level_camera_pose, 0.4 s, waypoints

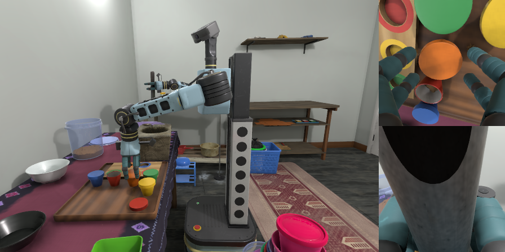R -334 29 1458, -96 5 -26, -26 0 97, 0, tips 19 12 115, 19 -17 84, -19 -20 80, -19 10 103. L -224 324 684, -5 99 15, 18 16 -97, 58, tips 19 37 131, 19 -37 131, -19 -38 131, -19 37 131. Base. Camera 1106, 0 22 97, 100 2 0
R416507614404505474474500597000t500500500i500500500m500500500r500500500 L444581421495599515518516403058t500500500i500500500m500500500r500500500 B500500500

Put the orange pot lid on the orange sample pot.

R417507614404507474474500597000t500513489i500496501m500498505r500507490 L444584421495599515518516403058
